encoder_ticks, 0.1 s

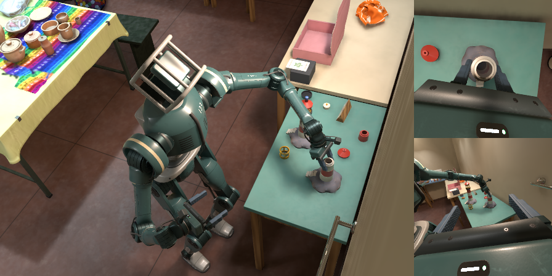R joints 9 29 27 123 -67 87 -46, 370 -221 402, 27 96 -8, 96 -27 11, 110. L joints 61 54 -73 88 -121 62 35, 573 320 134, 42 -1 -91, -3 -100 0, 49. Torso joints 444. Base. Camera 940 -765 1713, -45 46 -77, 81 58 -13
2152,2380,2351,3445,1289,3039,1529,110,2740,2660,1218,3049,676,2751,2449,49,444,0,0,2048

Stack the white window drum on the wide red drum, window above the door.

2152,2380,2351,3445,1289,3039,1530,110,2739,2660,1217,3049,676,2750,2450,69,444,0,0,2048
